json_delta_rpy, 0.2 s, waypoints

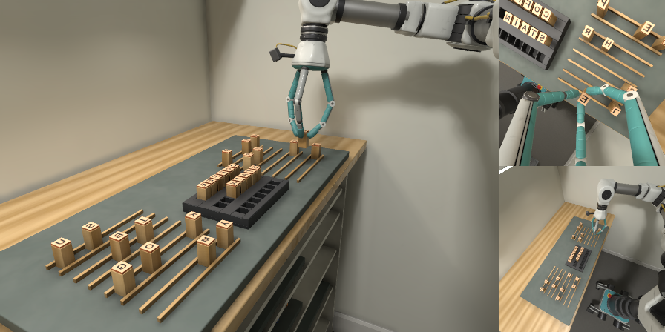R 425 -369 112, 1 16 -99, 1 -99 -16, 17, tips 0 -12 198, 16 7 199, -14 6 199. Base. Camera 154 386 339, 45 -82 -36, -88 -48 -1

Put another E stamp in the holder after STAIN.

{"arm": {"position": {"x": 13.7, "y": 68.1, "z": 6.1}, "rotation": {"roll": 0.0, "pitch": 0.2, "yaw": 0.1}, "grip": 0.01, "thumb": {"thumb_x": 0.0, "thumb_y": -0.1, "thumb_z": 0.0}, "index": {"index_x": -6.2, "index_y": -1.1, "index_z": -1.8}, "middle": {"middle_x": 6.2, "middle_y": -1.0, "middle_z": -1.9}}, "base": {"forward": -0.1, "left": 0.0, "turn_left": 0.0}}
